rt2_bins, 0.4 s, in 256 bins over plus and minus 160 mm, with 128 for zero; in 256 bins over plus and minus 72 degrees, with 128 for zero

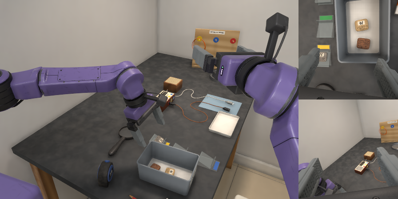R 509 -335 464, 85 52 -7, 52 -85 -8, 94. L 560 -160 157, 14 -30 -94, -93 29 -23, 94. Camera -11 -361 655, 80 29 -53, 34 -94 0

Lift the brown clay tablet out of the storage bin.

0 128 128 128 128 128 128 0 120 126 125 127 140 138 0
